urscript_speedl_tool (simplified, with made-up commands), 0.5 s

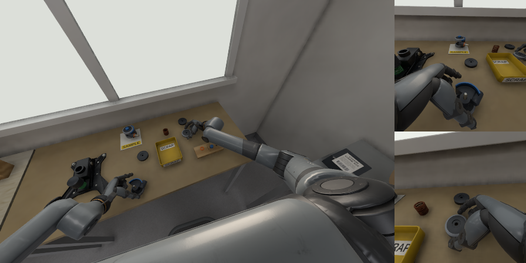R -58 649 512, -63 76 -16, -15 8 99, 42, tips 17 6 124, 27 86 125, 6 44 75, -13 40 67. L -294 622 182, 51 82 28, 60 -10 -79, 70, tips 17 13 122, 29 -104 124, 6 -44 75, -13 -40 67. Base. Camera 664, 0 78 63, 100 0 0

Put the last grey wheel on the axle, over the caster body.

right: speedl(in_tool([0.000, 0.001, 0.006, 0.00, 0.00, 0.00]), a=5)
right: rq_move(160)
right: set_thumb([0.000, 0.009, 0.000])
right: set_index([-0.002, -0.017, 0.000])
right: set_middle([0.000, 0.000, -0.002])
right: set_ring([0.000, 0.000, 0.000])
left: speedl(in_tool([0.000, 0.000, 0.000, 0.00, 0.00, 0.00]), a=5)
left: rq_move(69)
left: set_thumb([0.000, 0.000, 0.000])
left: set_index([0.000, 0.000, 0.000])
left: set_middle([0.000, 0.000, 0.000])
left: set_ring([0.000, 0.000, 0.000])
set_base([0.000, 0.000, 0.000])
